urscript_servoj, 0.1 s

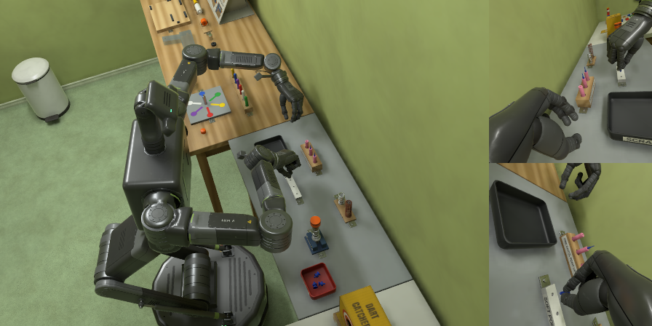R joints 90 11 -96 111 -140 69 -129, 426 111 55, 26 -10 -96, 58 81 7, 0, tips 14 37 125, 17 51 125, 7 43 72, -10 41 64, -21 39 58. L joints 71 80 -75 88 139 -58 -50, 452 367 78, -11 -41 -91, -72 66 -22, 20, tips 15 -30 124, 24 -65 126, 6 -64 125, -10 -40 66, -21 -39 60. Torso joints 229. Base. Camera 416 -1013 1466, -8 64 -76, 99 -3 -14
servoj([1.5652, 0.1851, -1.6842, 1.9329, -2.4491, 1.2046, -2.2473]) # right
rq_move(255) # right
set_thumb([0.014, 0.037, 0.125]) # right
set_index([0.017, 0.051, 0.125]) # right
set_middle([0.007, 0.043, 0.072]) # right
set_ring([-0.010, 0.041, 0.064]) # right
set_little([-0.021, 0.039, 0.058]) # right
servoj([1.2410, 1.4016, -1.3069, 1.5365, 2.4232, -1.0130, -0.8796]) # left
rq_move(203) # left
set_thumb([0.015, -0.030, 0.124]) # left
set_index([0.024, -0.065, 0.126]) # left
set_middle([0.006, -0.064, 0.125]) # left
set_ring([-0.010, -0.040, 0.066]) # left
set_little([-0.021, -0.039, 0.060]) # left
set_torso([0.229])
set_base([0.000, 0.000, 0.0000])

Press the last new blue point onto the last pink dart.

servoj([1.6126, 0.1062, -1.6429, 1.8211, -2.3641, 1.1964, -2.2985]) # right
set_thumb([0.015, 0.041, 0.124]) # right
set_index([0.017, 0.049, 0.125]) # right
servoj([1.2403, 1.4007, -1.3071, 1.5337, 2.4245, -1.0141, -0.8816]) # left
rq_move(201) # left
set_thumb([0.014, -0.030, 0.124]) # left
set_base([0.000, 0.000, -0.0001])
